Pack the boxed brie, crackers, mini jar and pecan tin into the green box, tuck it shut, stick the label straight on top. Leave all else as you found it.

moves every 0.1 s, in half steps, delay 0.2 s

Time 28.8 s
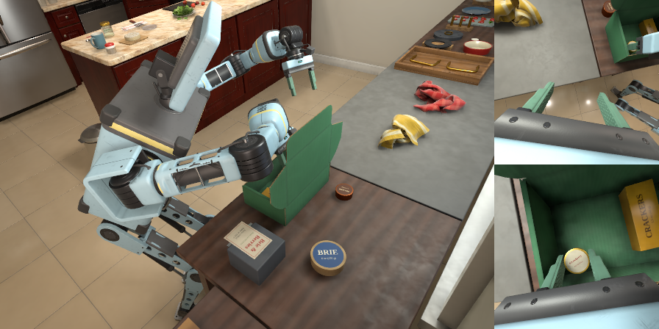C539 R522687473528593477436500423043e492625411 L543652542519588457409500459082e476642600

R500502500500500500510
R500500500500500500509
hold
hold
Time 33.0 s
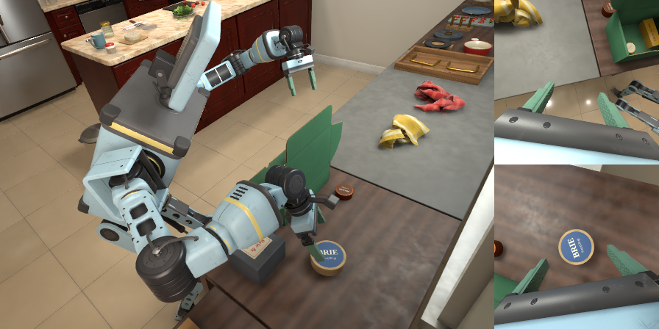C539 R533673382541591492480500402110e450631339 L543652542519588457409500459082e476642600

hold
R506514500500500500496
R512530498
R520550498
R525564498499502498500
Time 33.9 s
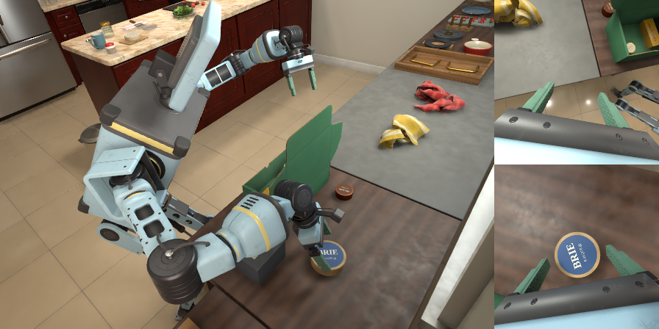C539 R538688381541591491479500402106e454636340 L543652542519588457409500459082e476642600

R502514499
hold
hold
hold
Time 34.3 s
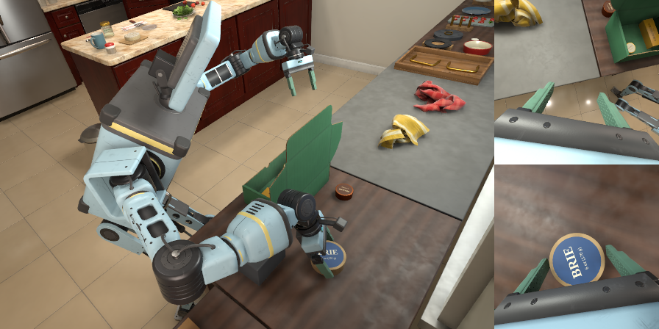C539 R539693381541591491479500402106e454638341 L543652542519588457409500459082e476642600

R500500500500500500496
hold
R500500500500500500496
R500500500500500500496
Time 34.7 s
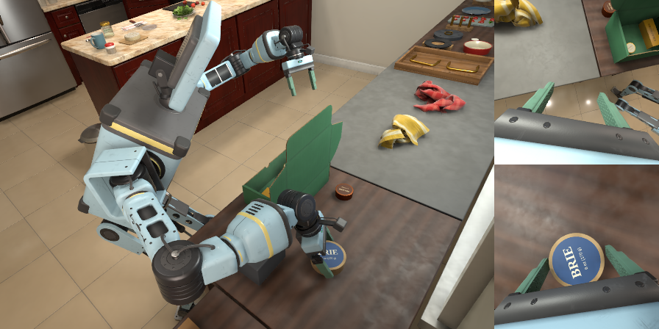C539 R539692381542591491479500402102e454638340 L543652542519588457409500459082e476642600

R500500500500500500496
R500500500500500500496
R500500500500500500496
R500500500500500500496
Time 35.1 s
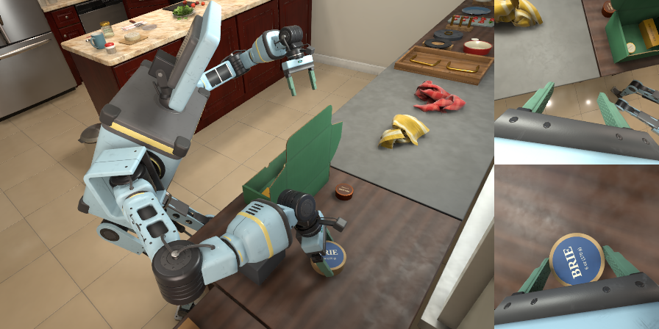C539 R539692381542590491479500402094e454638340 L543652542519588457409500459082e476642600

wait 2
R500498500
R500486500
R498468501500498500500
R487440504500496500500
R475416506502494499500
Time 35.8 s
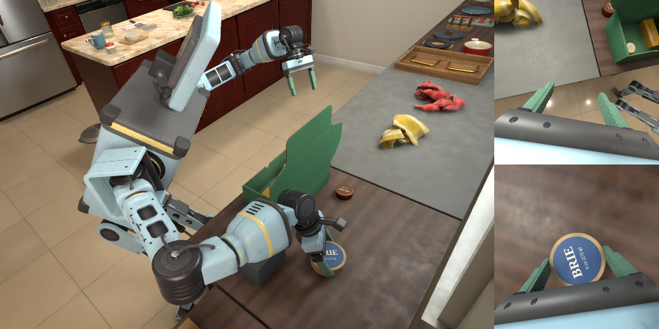C539 R539691381542591491480500402093e454637340 L543652542519588457409500459082e476642600

R461402510502492499500
R449400512500490500500e466464486
R445406513500488500500
R449416512500488500500
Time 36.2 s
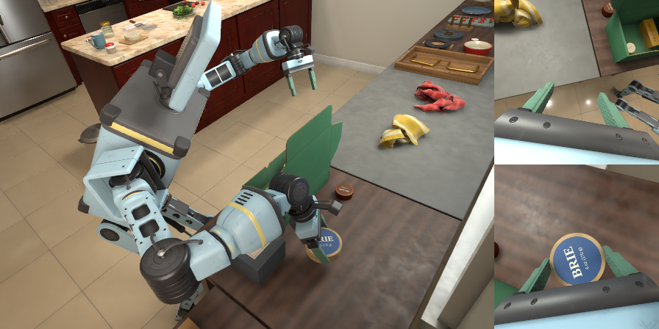C539 R533673382542590494485501401093e448631338 L543652542519588457409500459082e476642600

R463440510501490502500
R479462507
R490482503500498500500
hold
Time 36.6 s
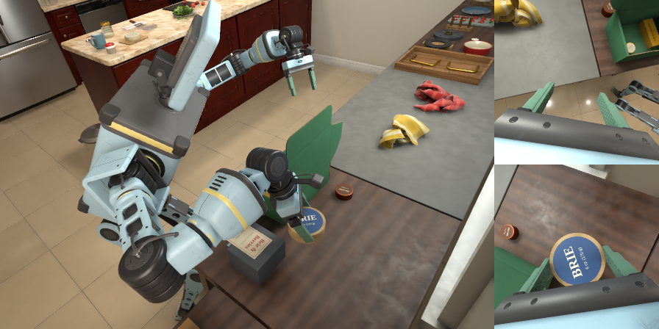C539 R524658384543590497492500400093e444627336 L543652542519588457409500459082e476642600

R500498500
hold
hold
B500502497
B501506491
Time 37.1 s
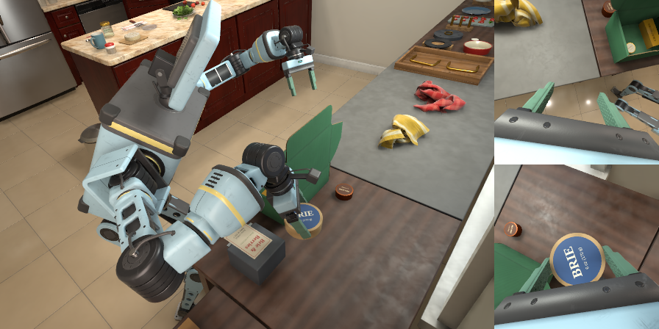C539 R522656385543590497493500400093e444627336 L543652542519588457409500459082e476642600

B501510484
B502514477
B503518471
B504522466
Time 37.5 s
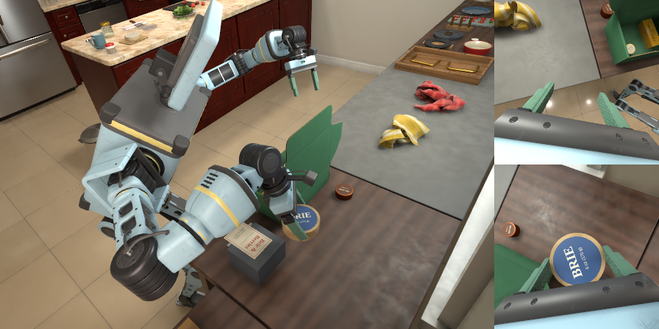C539 R520656383542590496489500401093e441627337 L546652540518588457408500462082e480642601

B505525461
B505528456
B505531451
B506533448
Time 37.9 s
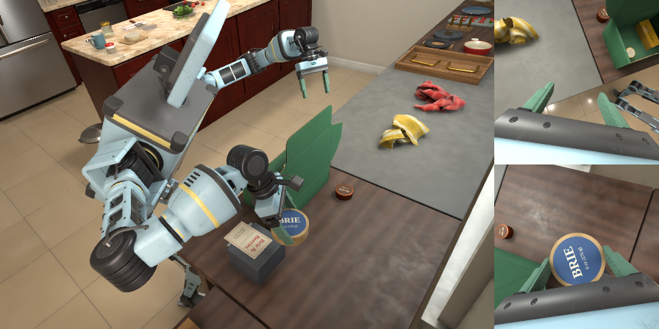C539 R512656380542590491479500402093e429627342 L555652533513588455404500472082e494642600

B507535445
B507536443
B507537441
B508538440
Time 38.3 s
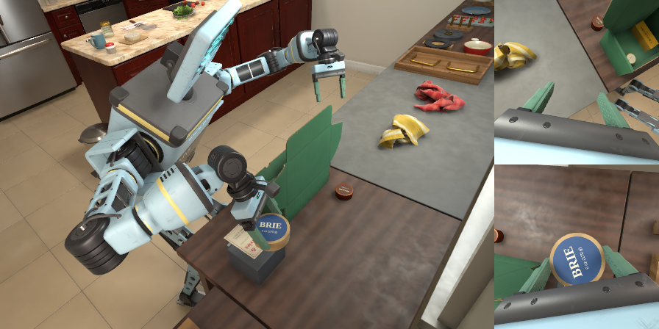C539 R498656377540590484461500408093e408627356 L569652519505588453400500490082e523642596

B508538439
B508537440
B507536442
B507535444
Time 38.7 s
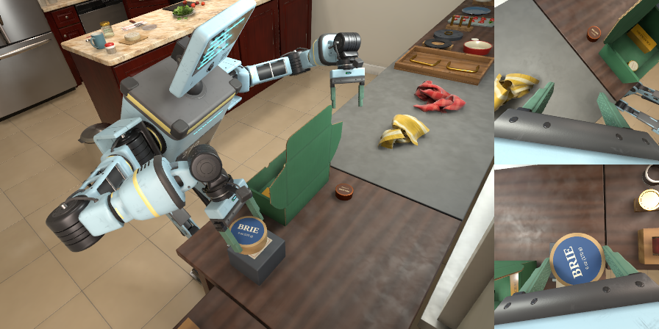C539 R486656376536590478447500415093e395627367 L578652505497588453400500506082e542642589

B506534447
B506532450
B505529454
B505526458
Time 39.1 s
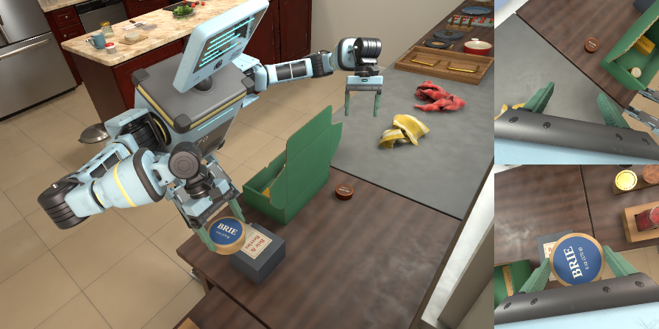C539 R472656377532590471432500426093e380627388 L586652487489588455403500525082e569642575

B504523464
B503519469
B502515475
B502512482
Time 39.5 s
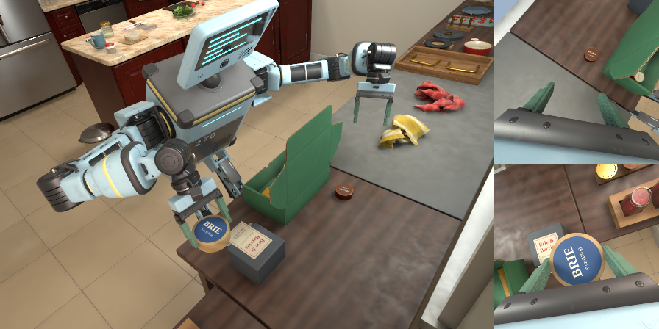C539 R463656379528590468424500435093e373627400 L589652476483588456406500535082e582642564

B501508488
hold
hold
hold
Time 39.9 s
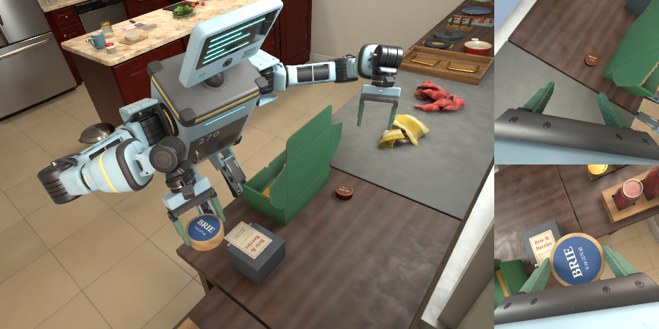C539 R460656380527590467422500438093e371627405 L590652472482588457408500539082e586642561

hold
hold
hold
hold
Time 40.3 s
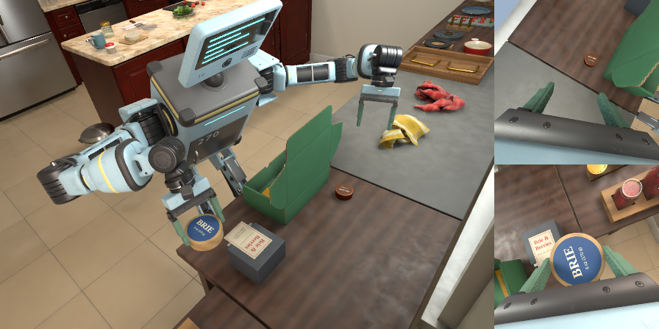C539 R460656380527590467422500438093e371627405 L590652472482588457408500539082e586642560

R511500513500498500500
R526504529500496500500
R547508556500492500500
R565510578500488500500
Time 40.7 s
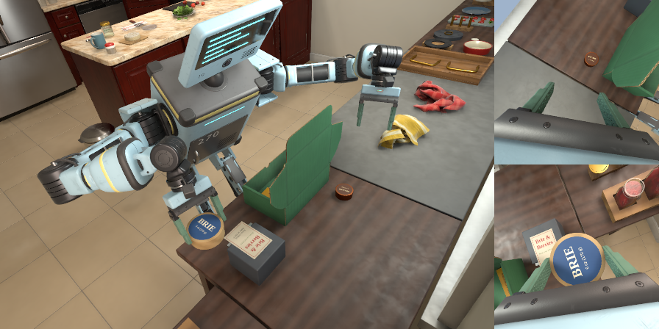C539 R461656382527590467422501437093e371626405 L589652472482588457408500539082e586642561

R578512593500488500500e574480483
R581514598500488500500e583478484
R579514599500490500500e591478488
R578516599500492500500e599478494
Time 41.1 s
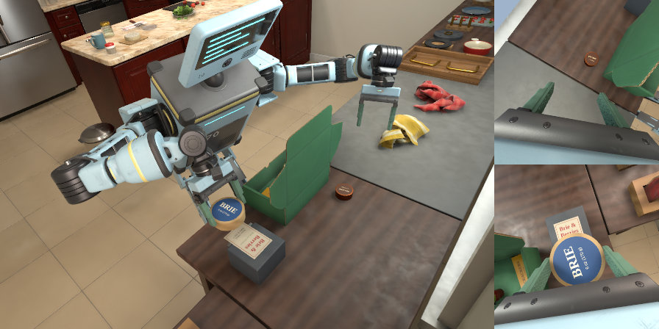C539 R476659399530590469428500431093e383624401 L590652472482588457408500539082e586642561

R578516601500492500500
R578514601500492500500
R579514599502490499500
R579516599502490499500e613488525
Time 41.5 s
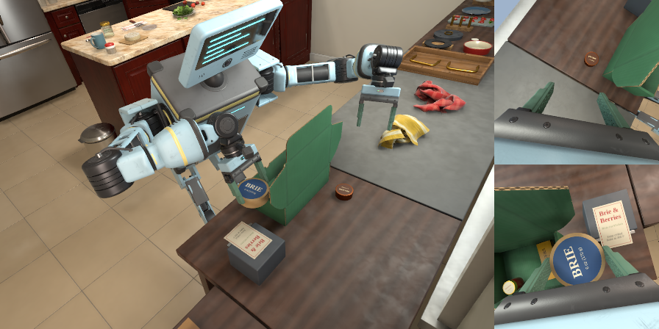C539 R495663424531590471433500426093e411619401 L590652472482588457408500539082e587642560

R578514601500490500500
R578512601500490500500
R574514596500490500500
R567514586499490498500
